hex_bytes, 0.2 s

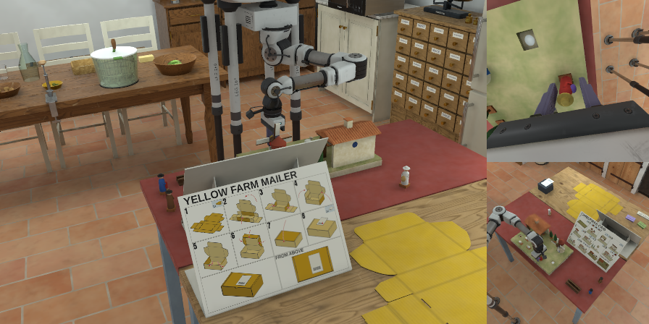R 70 789 1663, -1 100 0, -38 0 92, 43. Base. Camera 847, -2 46 89, 100 5 0

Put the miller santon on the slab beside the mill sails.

8048016D78008008009C6800800800
